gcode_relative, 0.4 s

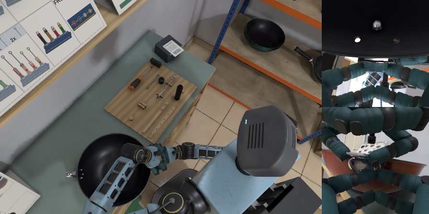R 303 158 57, 31 90 31, 92 -37 16, 0, tips 19 -7 110, 19 8 110, -19 6 110, -19 -7 112. L 260 114 88, -23 -53 -82, 91 -40 0, 20, tips 19 18 108, 19 -18 108, -19 -5 107, -19 5 107. Base. Camera 105 348 1090, 32 -34 -88, -60 -80 9

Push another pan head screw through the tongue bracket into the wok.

T1 G91 G1 X1.0 Y2.9 Z0.5
T2 G91 G1 X0.0 Y0.0 Z0.0 A0.0 B0.0 C0.0 S4.6
